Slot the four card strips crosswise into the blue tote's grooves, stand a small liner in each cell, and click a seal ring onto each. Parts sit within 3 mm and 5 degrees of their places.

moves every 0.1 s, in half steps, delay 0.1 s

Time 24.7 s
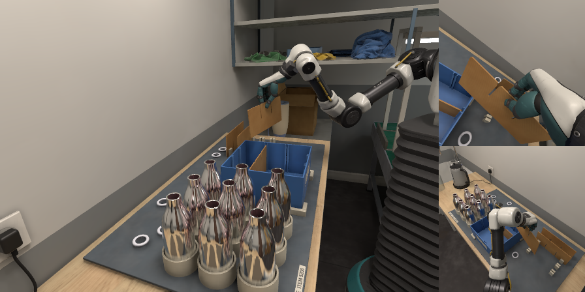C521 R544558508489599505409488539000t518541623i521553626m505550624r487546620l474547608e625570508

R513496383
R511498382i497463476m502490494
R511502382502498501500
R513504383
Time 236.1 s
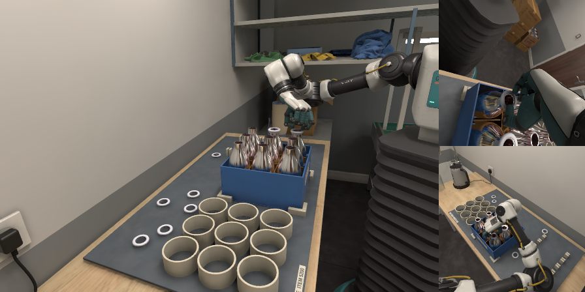C521 R565574471489599490570500428014t517526606i517566608m506543574r490540566l479539559e601556543

R499518497t500500501i500499500m500500501r500500501l500500501
R498524499t500502500i500497499m500500499r500500499l500500499
R497528501t500500501i499502502m500500501r500500501l500500501
R494528501t501499502
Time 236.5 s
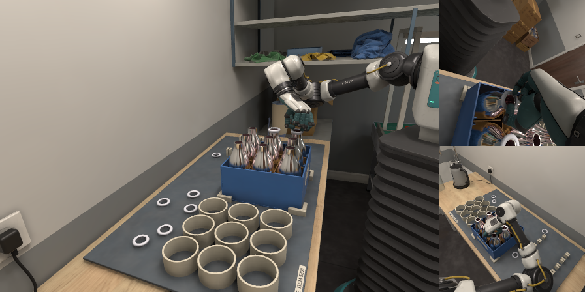C521 R565575471489599489570500428011t517528605i518564605m506543573r490540566l479539559e602556543

Rt501500502i500500503m500500501r500500501l501500500
Rt501502502i500498502m500500497r500500497l501500497
R494524498t501503501i500496501
R497512498m500500497r500500497
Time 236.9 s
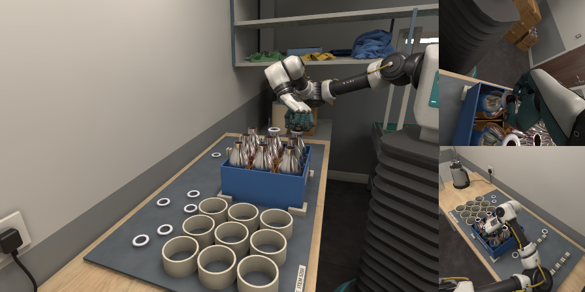C521 R565575471489599489570500428009t516530603i518565604m506543573r490540565l479539559e602557543

R499498497i500496502m500500497r500500497l501500497
R500480496t501502501m500500497
R502468497t501501501i500500503m500500497r500500497
R503472495t500495502i499505503m500500506r500501504l499501504
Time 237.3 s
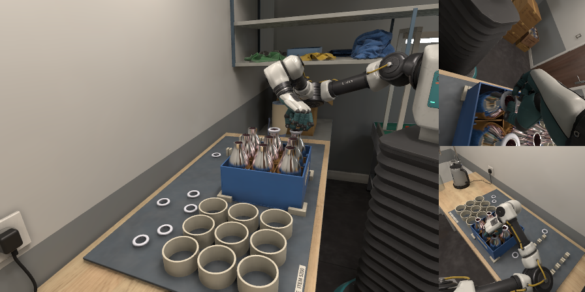C521 R565575472490599490570500428004t517533604i518561605m506543569r490540561l479539555e602556543

Rm500500506
hold
Rr500500502l500500501
hold
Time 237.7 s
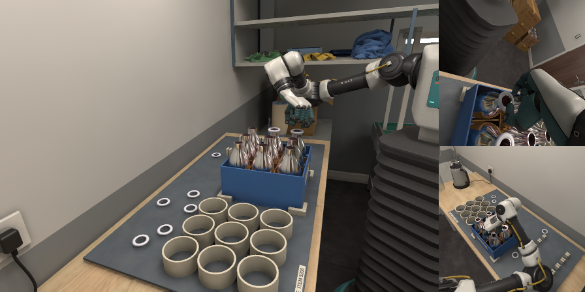C521 R565571471489599490570500428011t517528606i517566608m506543574r490541565l478540559e601555542

hold
Rl501499501
hold
hold
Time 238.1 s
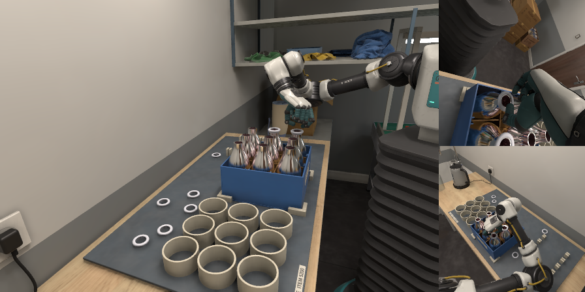C521 R565571471489599490570500428011t517528606i517566608m506543574r490540566l478539559e601555542

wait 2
R494482501500506500500t499489501i499512499
R486468508503512499500t498486502i498514501
R470464517503524499500
R460472522504534498500
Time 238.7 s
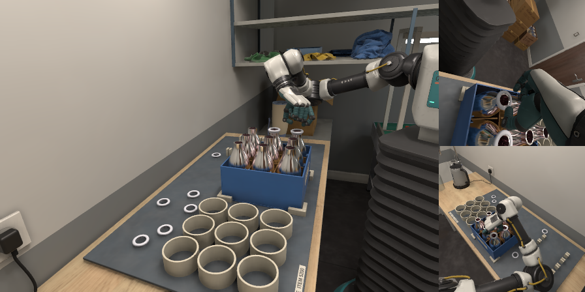C521 R564569472489599491567500426025t517519607i516576608m506543574r490540566l479539560e600554543

R450482527504540498500
R448488529504542498500
R447494531504542498500
R448496529506542499500
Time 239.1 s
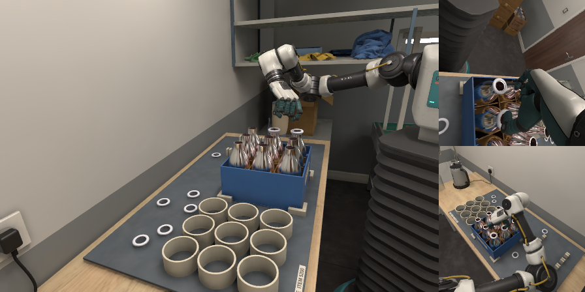C521 R555565477489599495547501412032t516514608i515580609m506543574r490540566l479539560e601549545

R448500529504542498500
R448500529504542498500
R450502530504542498500
R452504531502542497500
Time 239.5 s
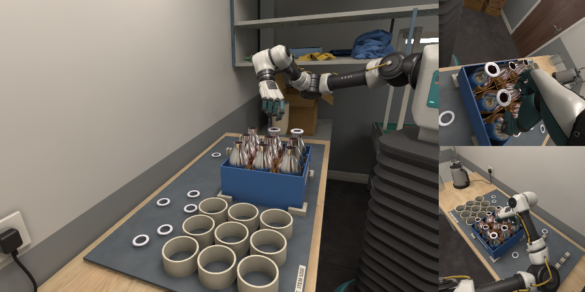C521 R545565484491600501520503402032t516514608i515580609m506543574r490540566l479539560e601547546

R454506532502544497500
R454506532502542497500
R456506531501542498500
R456508531501542498500
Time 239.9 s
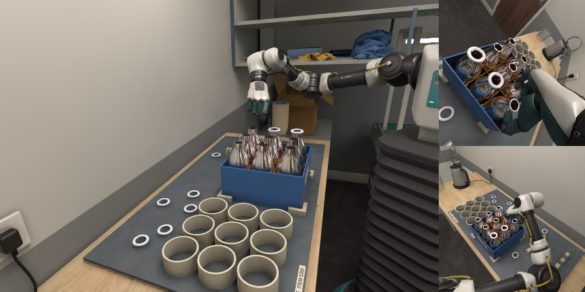C521 R535567491494600505492504400032t516514608i515580609m506543574r490540566l479539560e602547547

R458510533501542498500
R461510532499542497500
R461512535498542499500
R461512535498544499500
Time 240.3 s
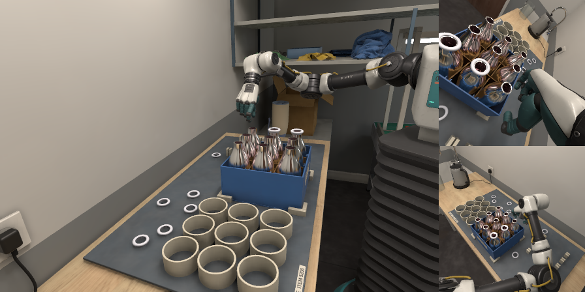C521 R527569497498600506464505407032t516514608i515580609m506543574r490540566l479539560e602547547

R463514536498542499500
R464514534498542499500
R466516535500542500500
R466518535500542500500
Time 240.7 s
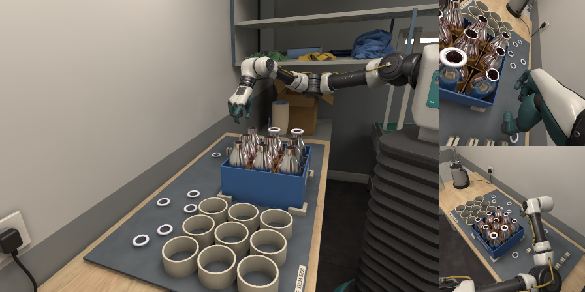C521 R519573505501600504439504421032t516514608i515580609m506543574r490540566l479539560e603547548

R466520535500542500500
R466520535498542499500
R466520535499544502500
R469522535499544502500
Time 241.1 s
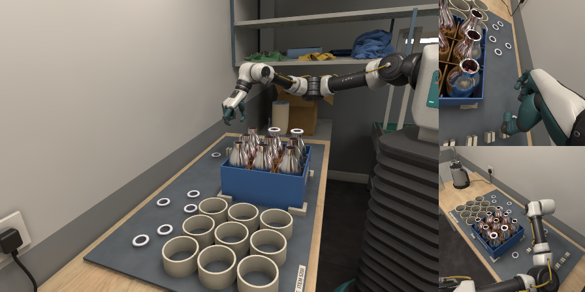C521 R512577512503600503419504441032t516514608i515580609m506543574r490540566l479539560e603551546

R470526536499542502500
R470526536499542502500
R469528537500542500500
R470528536502542501500
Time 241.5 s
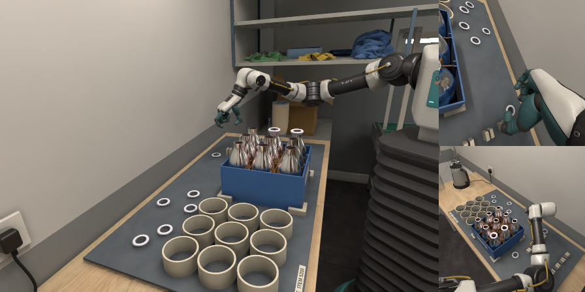C521 R506582519503600501406503467032t516514608i515580609m506543574r490540566l479539560e602557543

R470530536501542503500
R472532537501542503500
R472536537501542503500
R473542535502542501500
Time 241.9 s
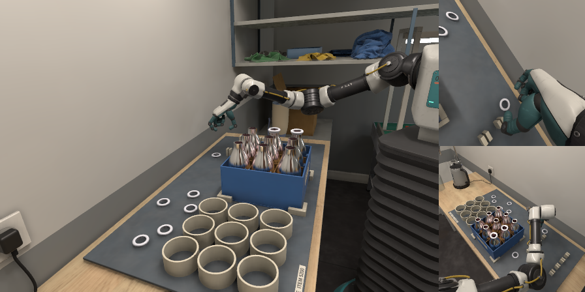C521 R499589526502600500400502495032t516514608i515580609m506543574r490540566l479539560e599563536

R472550537502542501500
R473560535501542503500
R477578533501540503500
R480592528502534501500
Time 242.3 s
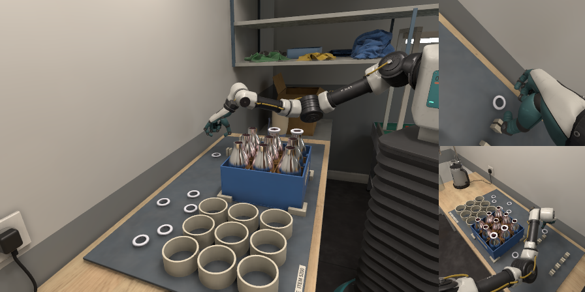C521 R493599534501600499403502523032t516514608i515580609m506543574r490540566l479539560e595569526

R488584519502522501500
R495562508503510502500
R501534503
hold
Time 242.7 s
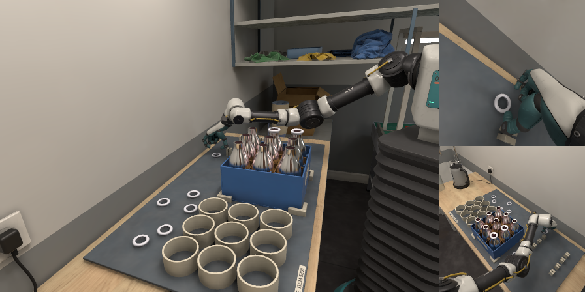C521 R490615538501600499408501539032t516514608i515580609m506543574r490540566l479539560e592572518

hold
hold
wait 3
R507494500
hold
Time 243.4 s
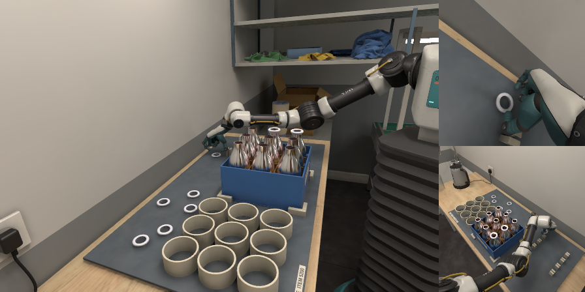C521 R490617538500600500408500539032t516514608i515580609m506543574r490540566l479539560e592573517

R506494502
hold
hold
hold
R503512495
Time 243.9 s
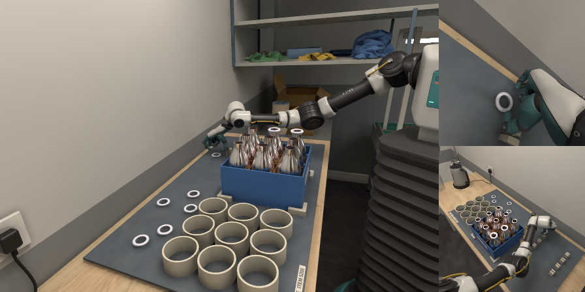C521 R490617538500600500408500539032t516514608i515580609m506543574r490540566l479539560e593573517

R504528490500502500500
R504536490
R503528495
R504516498
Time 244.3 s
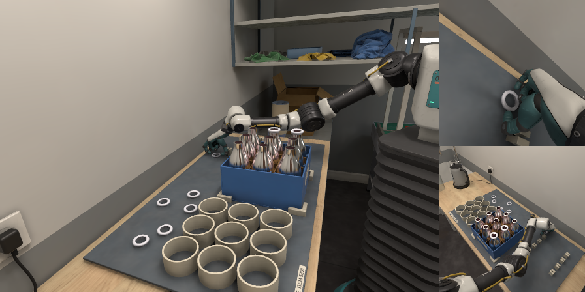C521 R490622537501600500408501540032t516514608i515580609m506543574r490540566l479539560e593574515

hold
Ri500500501
hold
Rt500500501
Rt500503499i500499500
Rt500503500i500497500m500500499r500500499l500500498
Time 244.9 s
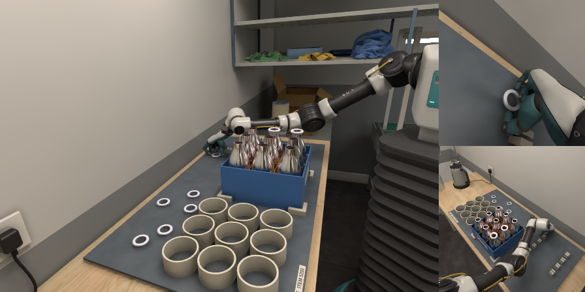C521 R490623537500600500408500540032t515514608i515580609m506543574r490540566l479539560e593574514

Rm500500497r500500497
Rt500501500i500497500l500500497
Rm500500497r500500497
Rm500500497l500501498
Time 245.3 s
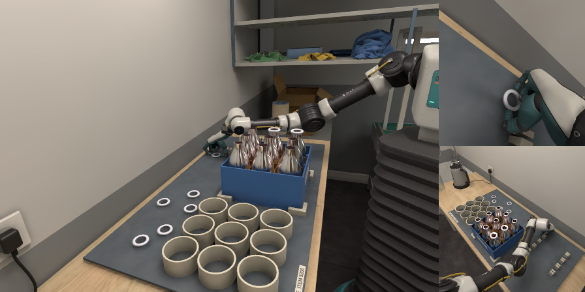C521 R490623537500600500408500540028t515517608i516577608m506543571r491540563l479539557e593574514

Rr499501498
Rt501502499i501498499l500501499
Rt501503498i501497498
hold
Ri500498500
Rt500501500
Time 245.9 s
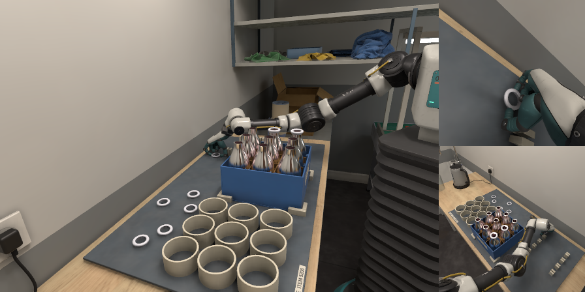C521 R490624537500600500408500540024t516520606i517574607m506543568r490541561l478540555e593574514

Rt500501500
R504494500i500499500
Rt500501500
Rt500502500i500498500
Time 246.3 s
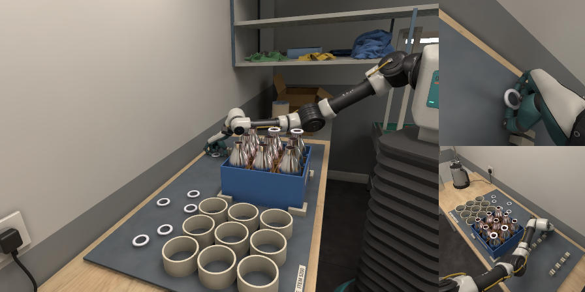C521 R490624537500600500408500539023t516521606i517573607m506543568r490541561l478540555e593574514

hold
Rm500500501
R504494498r500500501
R504490498m500500502l501499501
R504482498r500500502
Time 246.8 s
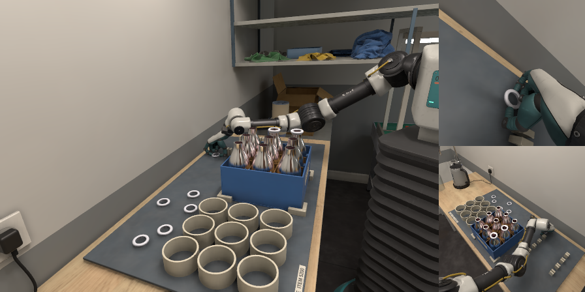C521 R490624537500600500408500539020t516522606i517572607m506543569r490541562l478540556e593574515

R506464499m500500502l500500501
R507440497499498502500l500500501
R511414490499492502500
R518392479500486500500
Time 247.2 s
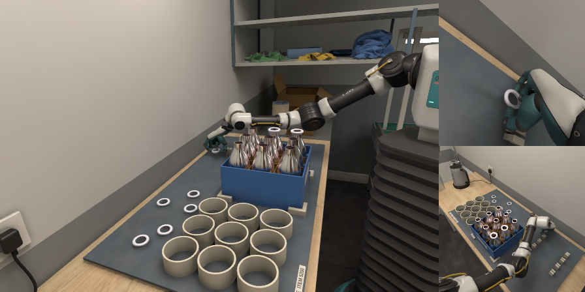C521 R490616537500600500408500539020t516522606i517572607m506543571r490541563l478540557e593574517

R528386463500478500500r500499501
R537390450498470499500m500500501
R544404438498464499500
R548418431499458497500l500500501
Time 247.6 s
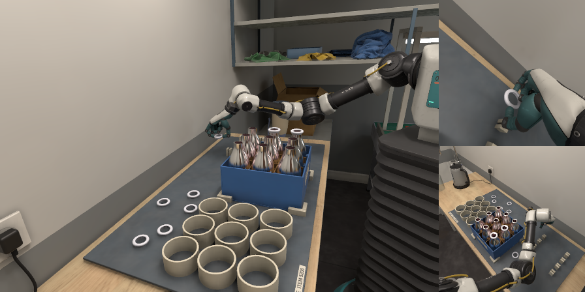C521 R495596529500600500403500524020t516522606i517572607m506543572r490540564l478539557e597571527

R552432429499456497500
R553440427498456499500
R553444427498456499500
R553448427498456499500l501500500
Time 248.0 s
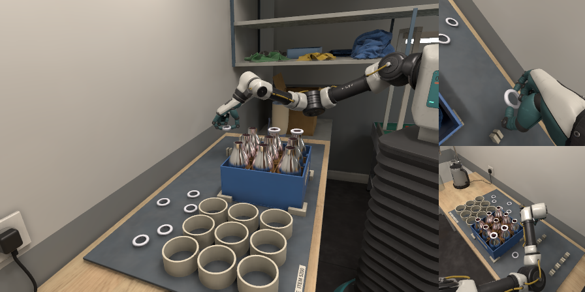C521 R505584516500600500400500496020t516522606i517572607m506543572r490540564l478539558e601565537

R552452429500456500500
R552456429498456499500
R552460429498456499500
R553462427498456499500
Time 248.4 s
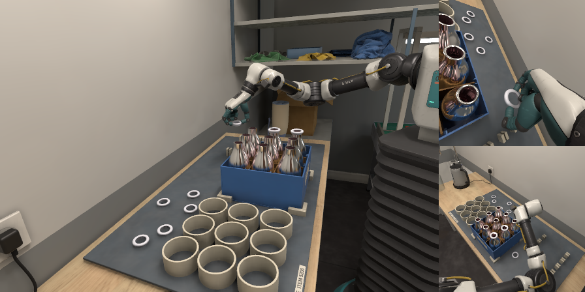C521 R515575503501600501406501467020t516522606i517572607m506543572r490540564l479539558e604556545

R553464427498458499500
R554466430498458499500
R554468430498456499500
R556470431499456502500
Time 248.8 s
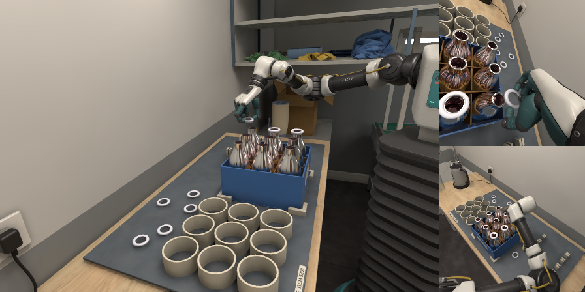C521 R525569490501600501419501442020t516522606i517572607m506543572r490540564l479539558e605551548

R557472429499456502500
R557474429498458499500
R558476428498456499500
R558478428498458499500
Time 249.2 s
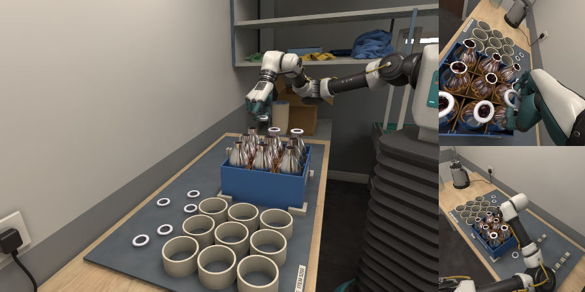C521 R536564476500600500439500421020t516522606i517572607m506543572r490540564l479539558e602554545

R560482432500458500500
R561484430501458498500
R563488431500458500500
R560496432500458500500
